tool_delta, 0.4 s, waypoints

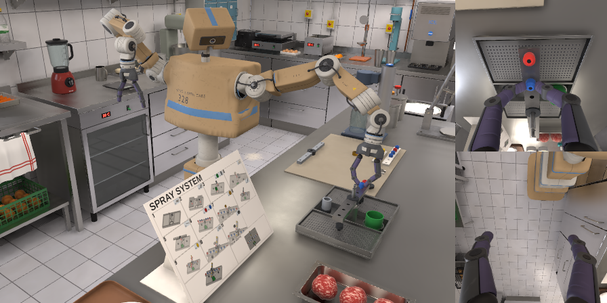R -407 485 1634, 0 100 0, 83 0 -56, 126, tips 0 -74 146, 0 74 147. L 490 663 1254, -15 97 -18, 83 2 -56, 12, tips 0 13 145, 0 -15 146. Base. Camera 774, 0 40 92, 100 -1 0

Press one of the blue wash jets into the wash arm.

R500500500500500500500 L500499504500500500489t500475486i500537478 B501500500
